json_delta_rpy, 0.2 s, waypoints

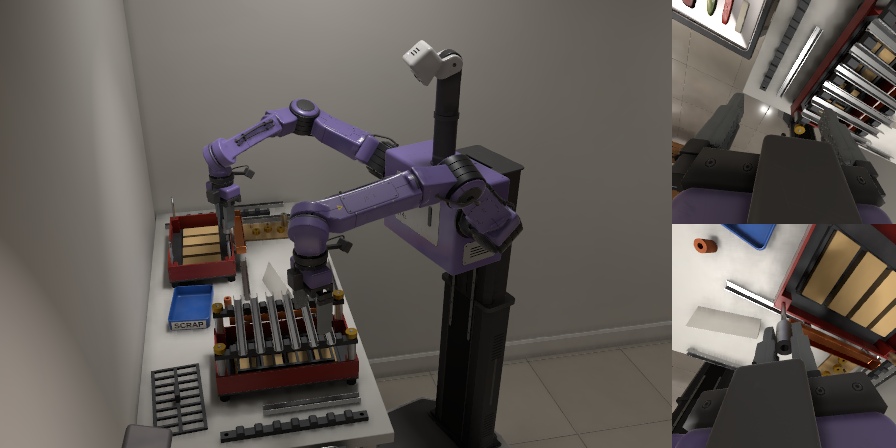R 549 -341 1073, 0 0 -100, 33 -95 0, 20. L 601 301 1162, 0 0 -100, 0 -100 0, 94. Base. Camera 1119 1344 1975, -43 -78 -46, -87 49 -1

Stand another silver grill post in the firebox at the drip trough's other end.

{"right": {"position": {"x": -0.5, "y": 0.5, "z": -11.1}, "rotation": {"roll": 0.0, "pitch": -0.1, "yaw": 0.0}, "grip": 0.15}, "left": {"position": {"x": 0.0, "y": -0.2, "z": 0.0}}}
